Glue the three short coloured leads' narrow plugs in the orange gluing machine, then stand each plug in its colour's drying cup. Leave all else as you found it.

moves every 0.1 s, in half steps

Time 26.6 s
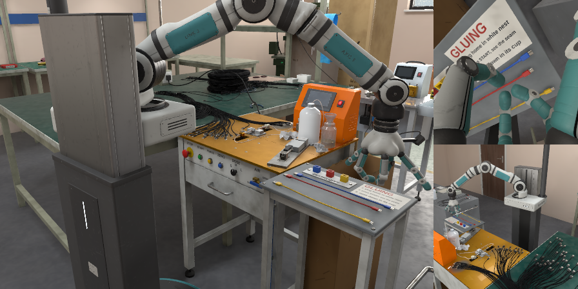C519 R603607478500600500423500436017t500484633i613463629m510513632r490513632l387464629e518490492

hold
Rm499500500
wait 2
R498500500
R496504500
R496508500
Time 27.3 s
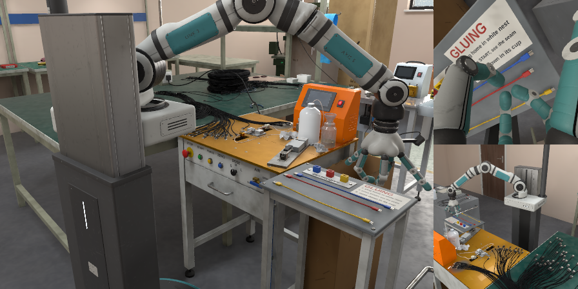C519 R603607478500600500423500436016t500484633i613463629m509513632r490513632l387464629e518490492

R498508500
R498508500
R498506500
hold
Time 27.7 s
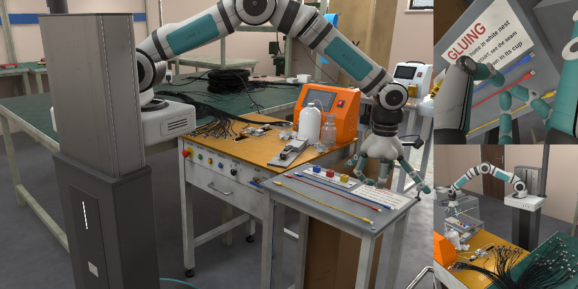C519 R603610478500600500423500436016t500484633i613463629m509513632r490513632l387464629e519491492

hold
hold
R496500498
R496506498
R498508498
